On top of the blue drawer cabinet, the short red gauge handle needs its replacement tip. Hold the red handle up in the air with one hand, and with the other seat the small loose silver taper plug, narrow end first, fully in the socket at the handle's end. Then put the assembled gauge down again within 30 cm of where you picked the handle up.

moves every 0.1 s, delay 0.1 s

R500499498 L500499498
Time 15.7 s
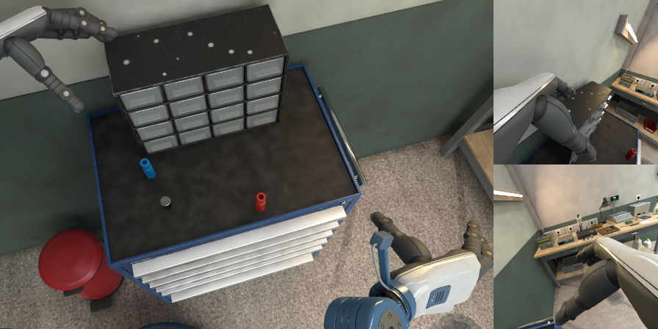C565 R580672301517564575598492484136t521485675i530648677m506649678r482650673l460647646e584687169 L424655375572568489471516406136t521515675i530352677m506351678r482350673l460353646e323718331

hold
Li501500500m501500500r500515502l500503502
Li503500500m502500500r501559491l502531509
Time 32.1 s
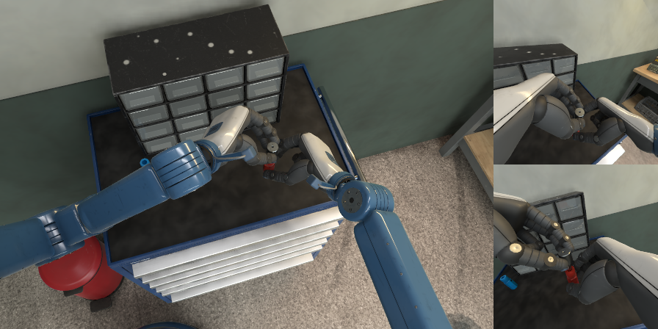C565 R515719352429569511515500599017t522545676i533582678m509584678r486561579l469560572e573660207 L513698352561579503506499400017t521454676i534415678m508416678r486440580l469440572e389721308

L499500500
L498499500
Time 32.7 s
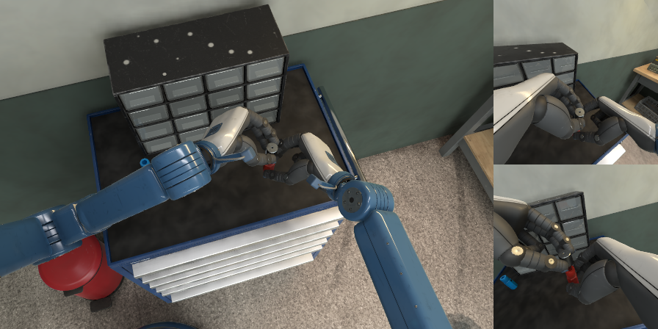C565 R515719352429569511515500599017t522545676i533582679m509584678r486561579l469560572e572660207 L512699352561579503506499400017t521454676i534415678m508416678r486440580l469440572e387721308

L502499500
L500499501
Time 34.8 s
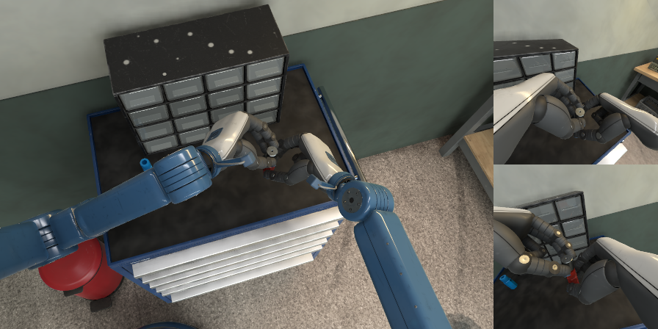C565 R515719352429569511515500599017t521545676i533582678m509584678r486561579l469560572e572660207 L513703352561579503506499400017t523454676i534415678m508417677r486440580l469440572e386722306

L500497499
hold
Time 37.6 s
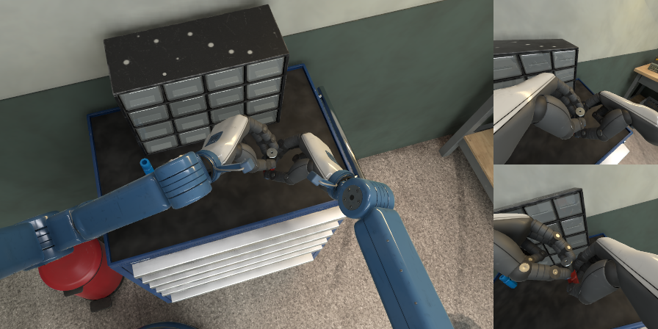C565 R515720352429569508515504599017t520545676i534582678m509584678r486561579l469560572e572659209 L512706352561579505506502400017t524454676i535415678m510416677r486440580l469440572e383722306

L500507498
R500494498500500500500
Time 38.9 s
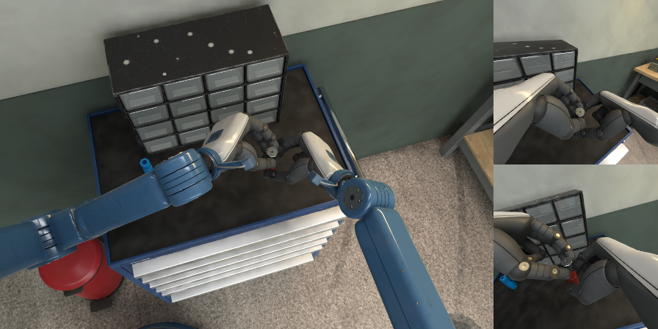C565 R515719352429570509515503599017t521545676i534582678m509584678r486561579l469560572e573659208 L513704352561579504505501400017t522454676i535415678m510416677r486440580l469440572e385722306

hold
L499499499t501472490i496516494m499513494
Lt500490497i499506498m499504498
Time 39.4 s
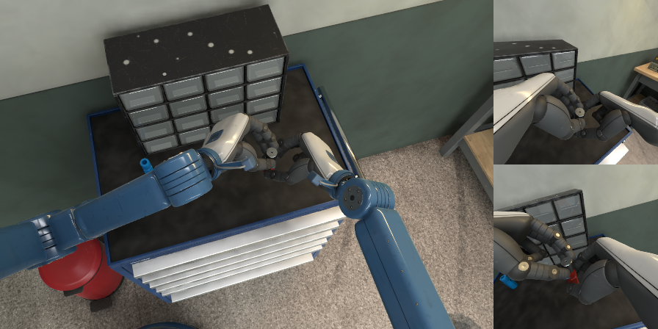C565 R515719352429570509515503599017t521545676i535582678m509584678r486561579l469560572e573659208 L513704352561579504505501400018t522455676i535414678m509416677r486440580l469440572e385722306

Li500499500m500499500
Lt500500499m500499500
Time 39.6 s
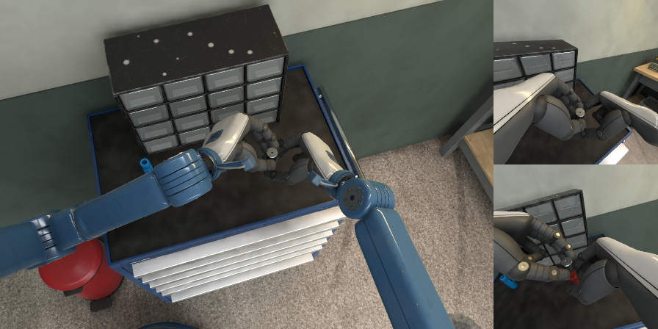C565 R515719352429570509515503599017t521545676i535582678m509584678r486561579l469560572e573659208 L513704352561579504505501400021t522456677i535413678m510415678r486440580l469440572e384722306

Lt500502500i500498500m500497500
Lt500505500i499493499m500492500r500501502l501502503
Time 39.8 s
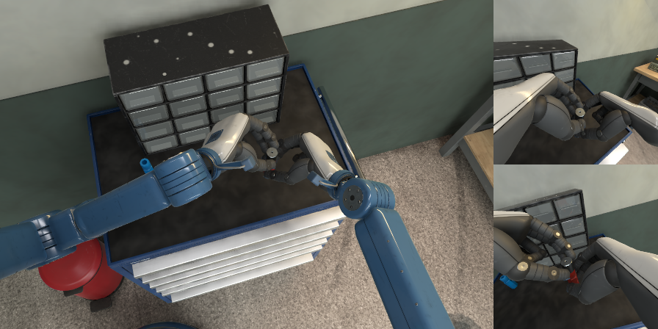C565 R515719352429570509515503599017t521545676i535582678m509584678r486561579l469560572e572659208 L513704352561579504505501400022t522457676i535412678m509414678r486440580l469440572e384722306

Rt504539485 Lt500509500i499491499m500490500r500501505l500502505
Lt500510500i499490500m500489500r501504507l501503508
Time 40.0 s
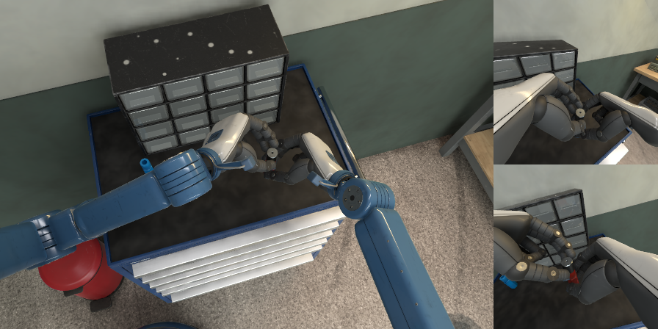C565 R515719352429570509515503599017t521545676i535582678m509584678r486561579l469560572e572659208 L513704352561579504505501400030t522460676i534408678m509409677r486440581l469442574e384722306

L500499499t500510500i500490500m500489500r500502508
Lt500506500r500501506l500499504
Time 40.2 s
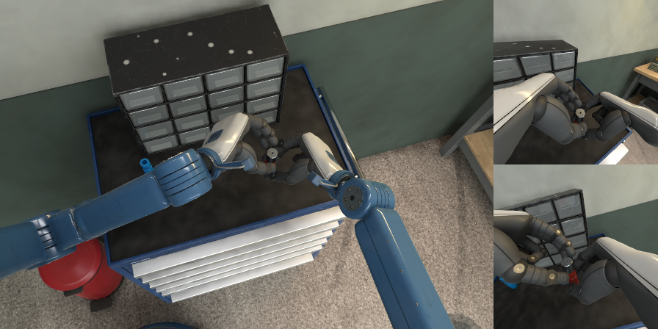C565 R515719352429570509515503599017t521545676i535582678m509584678r486561579l469560572e572659208 L513704352561579504505501400041t522466676i534403678m510404677r486442585l469443578e384722306

Li500496500r499499505l500500502
Lr500500503l501501503
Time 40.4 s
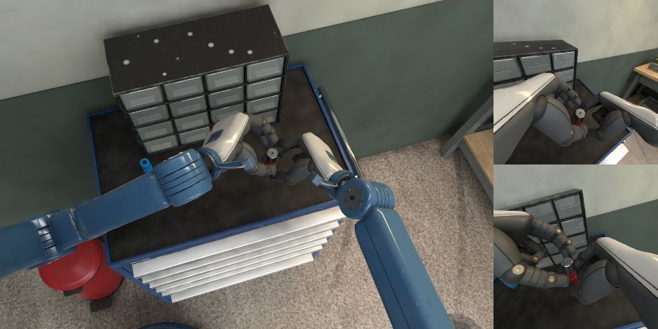C565 R515719352429570509515503599017t521545676i535582678m509584678r486561579l469560572e572659208 L513704352561579504505501400053t522471676i534397678m510396677r486443590l469443581e384722306

L499498498r500500503
L495493498
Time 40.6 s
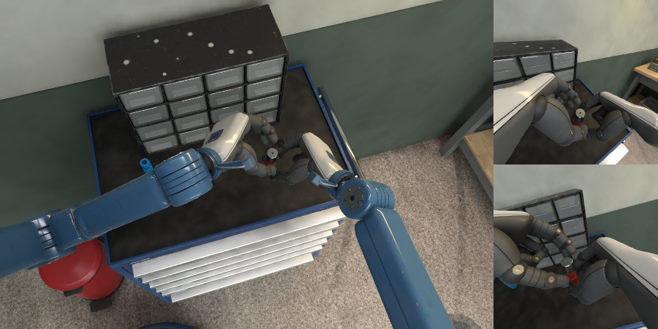C565 R515719352429570509515503599017t521545676i535582678m509584678r486561579l469560572e572659208 L513704352561579504505501400054t522471676i534396678m510396678r486443593l469444583e385722306

L491487498l500500501
L485480498
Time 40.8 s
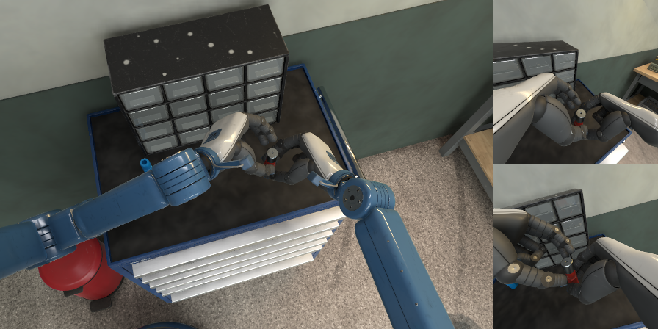C565 R515719352429570509515503599017t521545676i535582678m509584678r486561579l469560572e572659208 L511702352561579504505502400054t522472676i534396678m510396678r486443594l470444584e384722306

R499499499 L481474497e499494512
R499504498501499500500 L480471497e502493515
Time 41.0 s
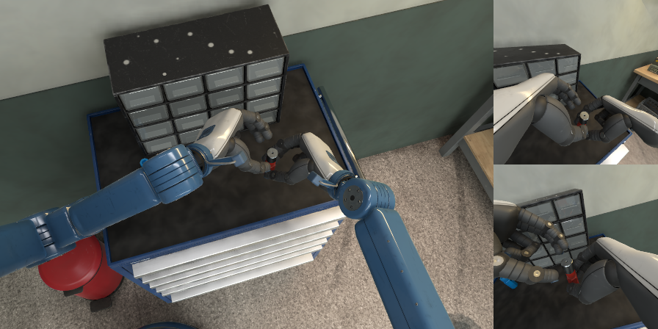C565 R515719352429570509515503599017t521545676i535582678m509584678r486561579l469560572e572659208 L508698352561579504505502400054t522472676i534396678m510396678r486443594l469444584e384721307

R499510498502499499500 L482469498e506493514
R499518498502498499500 L486471498e510493514
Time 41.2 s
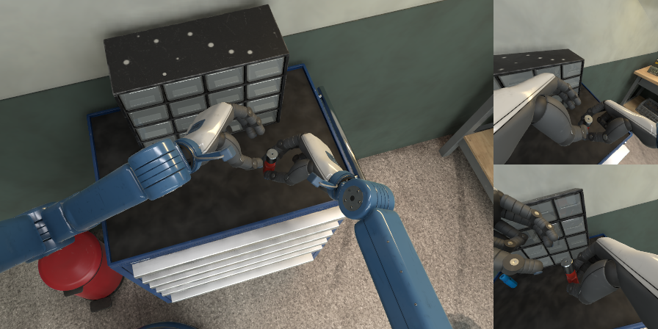C565 R515721352429570509514502599017t521545676i535582678m509584678r486561579l469560572e572660208 L504692351561579505505502400054t522472676i534396678m510396678r486443594l469444584e383720310

R499524498502497499500 L489473498e511493513
R499526497502498499500 L492480498e509494510
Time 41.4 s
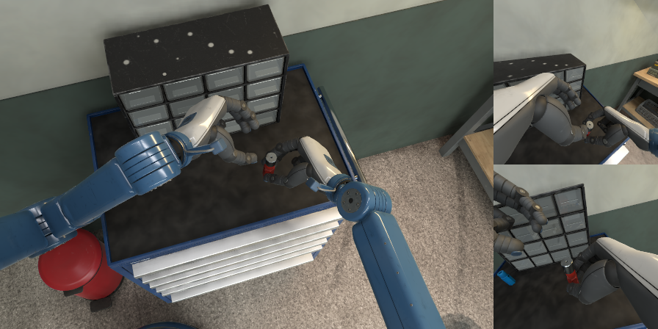C565 R515726352429570508512501599017t521545676i535582678m509584678r486561579l469560572e571663208 L501686351561579505505502400054t522472676i534396678m510396678r486443594l469444584e384719312

R499522498503499499500 L495486498
R499515498502499499500 L497492498
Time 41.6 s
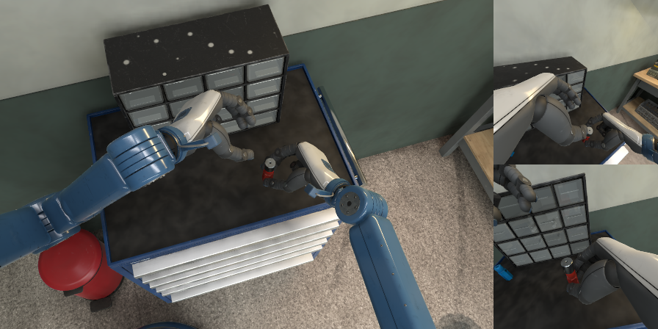C565 R515731352430570508511499599017t521545676i535582678m509584678r486561579l469560572e568667209 L499682351561579504505501400054t522472676i534396678m510396678r486443594l469444584e386718314

R499509498
R499503499 L499498499
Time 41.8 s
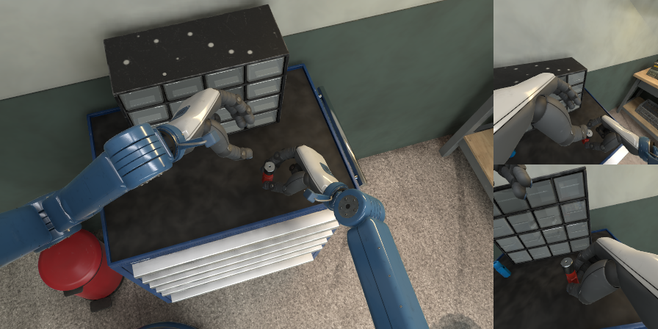C565 R515735352430571508510498599017t521545676i535582678m509584678r486561579l469560572e566671208 L499681351561579504505501400054t522472676i534396678m510396678r486443594l469444584e387717315

hold
hold
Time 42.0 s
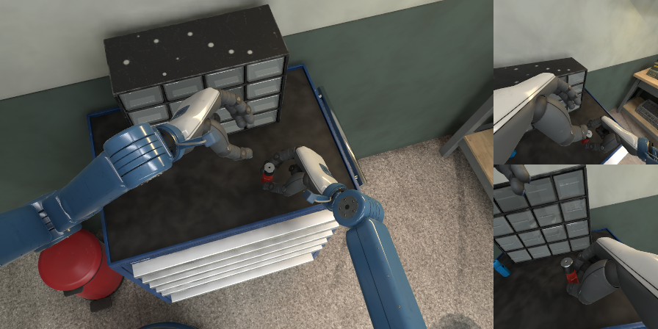C565 R515736352430571508510498599017t521545676i535582678m509584678r486561579l469560572e566672209 L499681351561579504505501400054t522472676i534396678m510396678r486443594l469444584e387717315

hold
R500498498
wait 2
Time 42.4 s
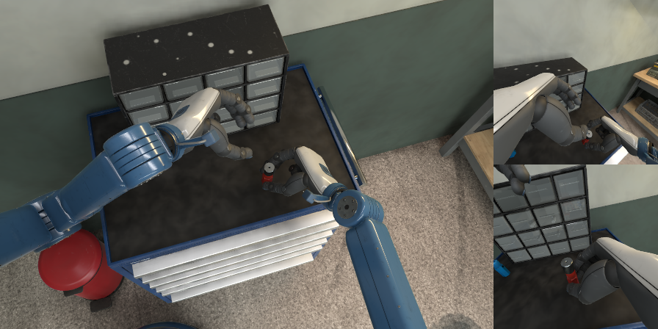C565 R515736352430571509510498599017t521545676i535582678m509584678r486561579l469560572e566672208 L499681351561579504505501400054t522472676i534396678m510396678r486443594l469444584e387717315

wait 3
R500497499
hold
hold
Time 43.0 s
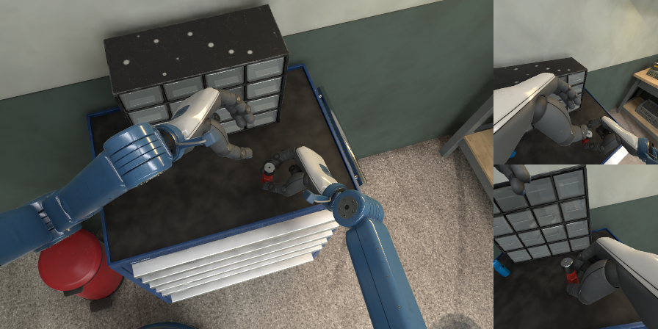C565 R515736352430571509510498599017t521545676i535582678m509584678r486561579l469560572e566672208 L499681351561579504505501400054t522472676i534396678m510396678r486443594l469444584e387717315

hold
R499502499499500499500
R499506500497500498500
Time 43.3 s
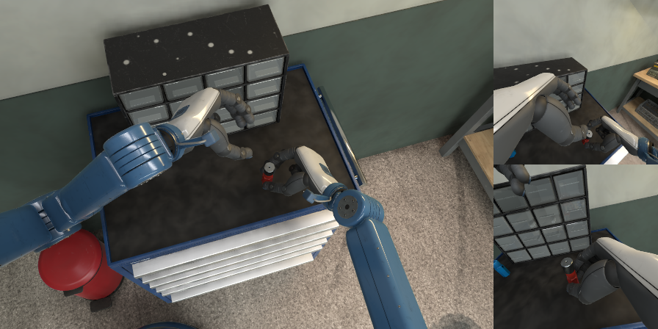C565 R515736352430571509510498599017t521545676i535582678m509584678r486561579l469560572e566671208 L499681351561579504505501400054t522472676i534396678m510396678r486443594l469444584e387717315

R499508500496500498500
R500507500497500499500
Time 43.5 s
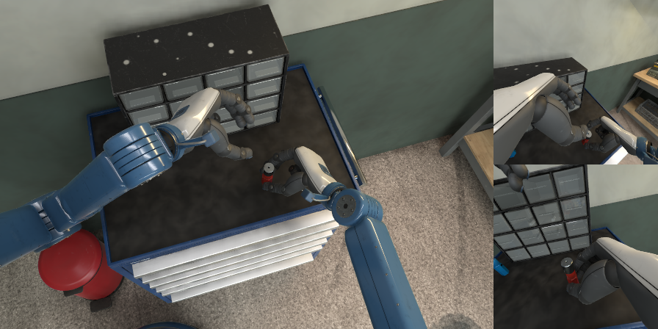C565 R515737352431572507510500599017t521545676i535582678m509584678r486561579l469560572e566671210 L499681351561579504505501400054t522472676i534396678m510396678r486443594l469444584e387717315

R499505499
R499503499
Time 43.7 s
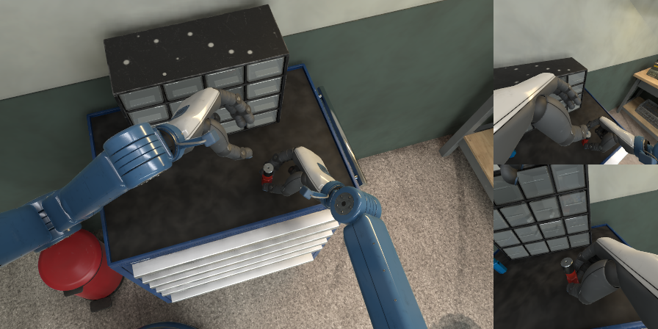C565 R515740352431573505510502599017t521545676i535582678m509584678r486561579l469560572e565671211 L499681351561579504505501400054t522472676i534396678m510396678r486443594l469444584e387717315

R500501499500500499500
R500500498
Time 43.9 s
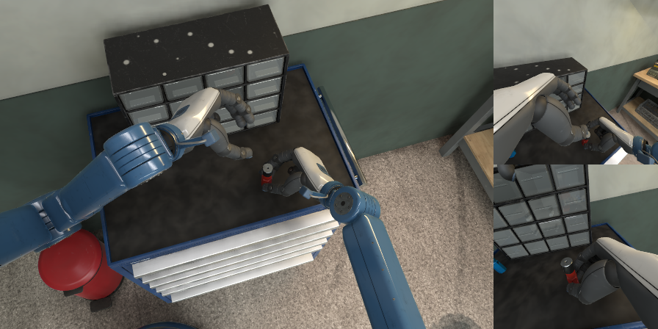C565 R515740352431572505510503599017t521545676i535582678m509584678r486561579l469560572e565671212 L499681351561579504505501400054t522472676i534396678m510396678r486443594l469444584e387717315

hold
hold
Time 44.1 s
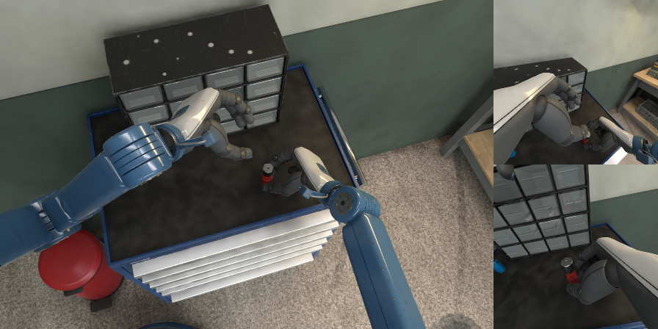C565 R515740352432573505510503599017t521545676i535582678m509584678r486561579l469560572e565671212 L499681351561579504505501400054t522472676i534396678m510396678r486443594l469444584e387717315

Rt502530489i496485494m499486494
Rt501510497i499495498m500495498
Rt500499500i501500500m500501500
R499501498i500501500
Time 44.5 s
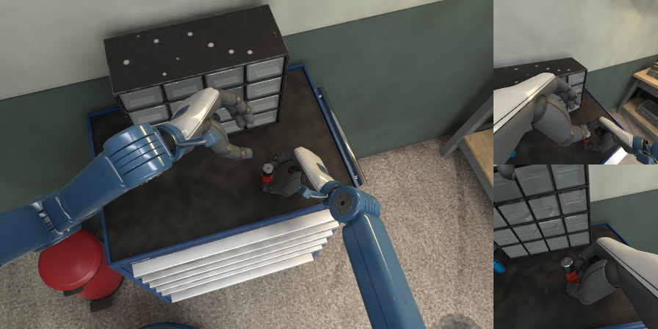C565 R515740352432573505510503599018t521545676i534582678m509585678r486561579l469560572e565671212 L499681351561579504505501400054t522472676i534396678m510396678r486443594l469444584e387717315

hold
Rt500500499i499501500m500501500
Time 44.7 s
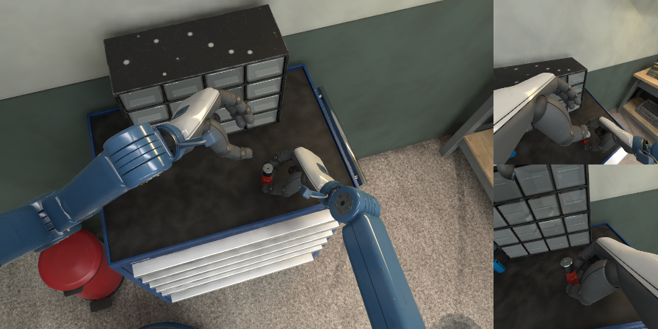C565 R515741352432573505510503599021t521543677i535584679m509586678r486561579l469560572e565671212 L499681351561579504505501400054t522472676i534396678m510396678r486443594l469444584e387717315

Rt500498500i500503500m500503500
Rt500495500i500509500m500507500r500498503l501498503
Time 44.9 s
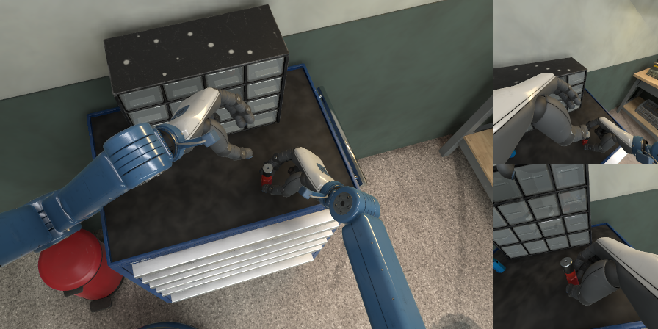C565 R515741352432573505510503599022t521542676i534584679m509587678r486561579l469560572e565671212 L499681351561579504505501400054t522472676i534396678m510396678r486443594l469444584e387717315

Rt500492500i500512499m500510499r500498505l500498505
Rt500491500i499511499m500510499r500496507l501497508
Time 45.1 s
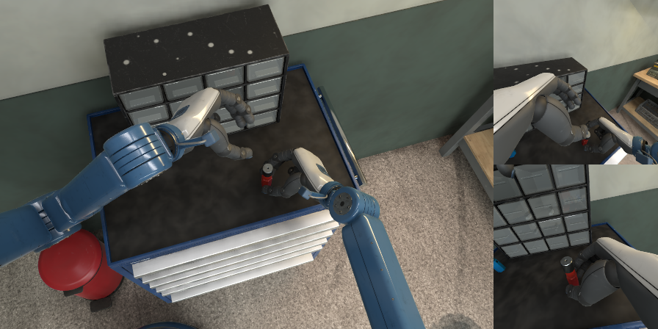C565 R515741352432573505510503599027t521541676i535588678m509590678r486560580l469559572e565671212 L499681351561579504505501400054t522472676i534396678m510396678r486443594l469444584e387717315

Rt500493500i499509500m500508500r500498508l501498507
Rt500497500l500500504
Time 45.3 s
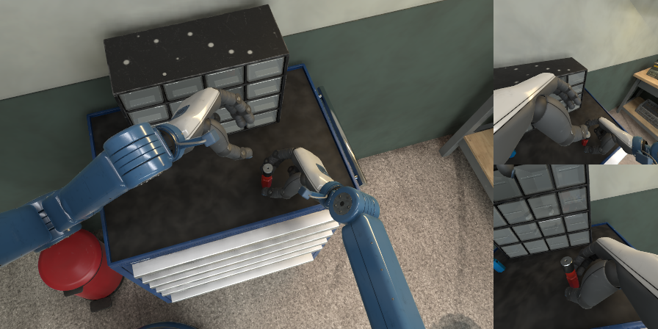C565 R515741352432573505510503599041t521535676i534596678m509597677r486558585l469557577e565671212 L499681351561579504505501400054t522472676i534396678m510396678r486443594l469444584e387717315

Rr500501505l500500502
Rr500500503l501500502
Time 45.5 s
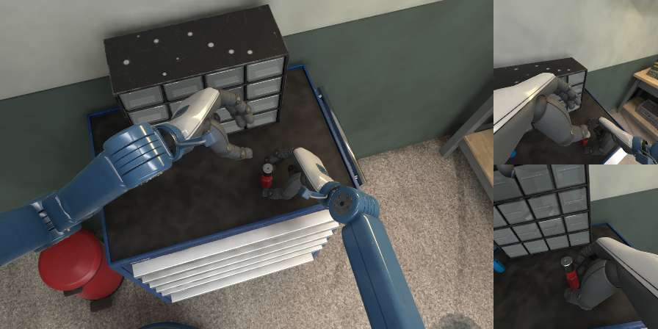C565 R515741352432573505510503599048t521532676i533601678m509601678r486557590l469556581e565671212 L499681351561579504505501400054t522472676i534396678m510396678r486443594l469444584e387717315

R501497499r500500503l501500502
R506492498l501500502
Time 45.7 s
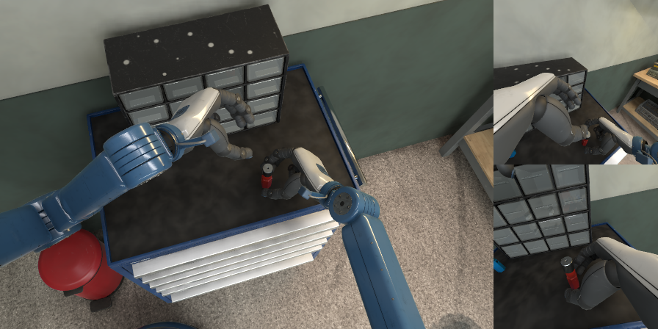C565 R515741352432573505510503599048t521531676i533601678m509601678r486557592l470556583e565671212 L499681351561579504505501400054t522472676i534396678m510396678r486443594l469444584e387717315

R512486498l500499502e504493501
R520477497e507488499
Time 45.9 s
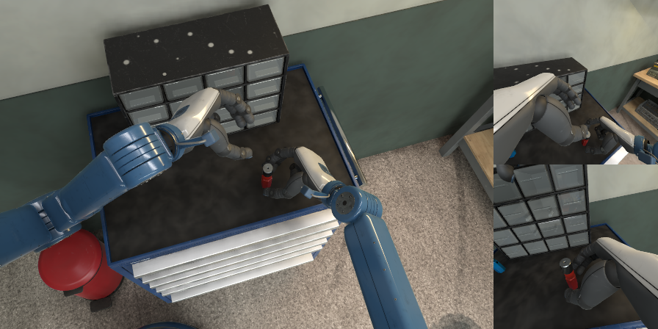C565 R516739352432573505510503599048t521531676i533601678m509601678r486557593l470556584e565671212 L499681351561579504505501400054t522472676i534396678m510396678r486443594l469444584e387717315

R526470496e509486498
R528468496e508487498
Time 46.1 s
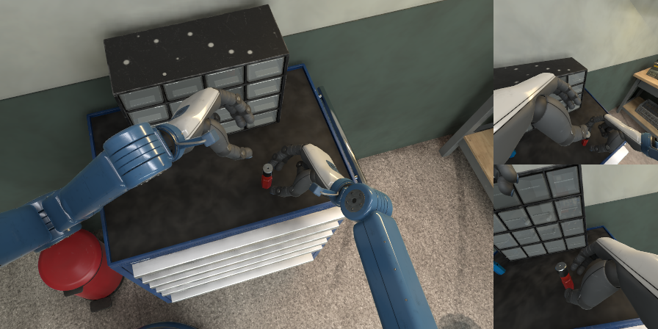C565 R521734352432573505510503599048t521531676i533601678m509601678r486557594l469555585e567668211 L499681351561579504505501400054t522472676i534396678m510396678r486443594l469444584e387717315

R523473497e505491500
R517479498e503492502
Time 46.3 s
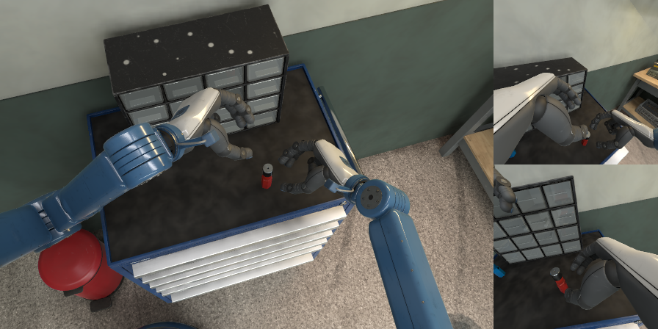C565 R527727351432573505510503599048t521532676i533601678m509601678r486557594l469555585e570664209 L499681351561579504505501400054t522472676i534396678m510396678r486443594l469444584e387717315

R511487498
R505493498
